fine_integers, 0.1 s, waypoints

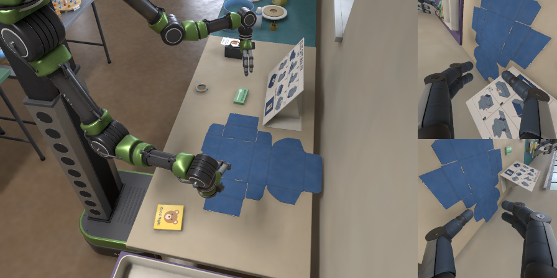R 592 -242 274, 25 75 -62, 20 58 79, 50, tips 0 -34 145, 12 33 146, -12 33 146. L 622 358 274, 19 -76 -62, -14 60 -79, 50, tips 0 34 145, 12 -33 147, -12 -33 147. Base. Camera 672 -910 1243, -12 64 -75, 99 17 -1
59245,-24236,27399,4332,26707,13007,4970,0,-3402,14546,1151,3277,14627,-1151,3277,14628,62154,35811,27366,-3248,27120,-13197,5020,0,3438,14536,1151,-3292,14684,-1151,-3292,14684,0,0,0

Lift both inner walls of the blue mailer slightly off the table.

59253,-24237,23112,4334,26716,13017,5023,0,-3429,14550,1151,3242,14668,-1152,3242,14668,62144,35809,23090,-3250,27126,-13204,5018,0,3366,14617,1152,-3329,14689,-1152,-3329,14689,-42,-25,2
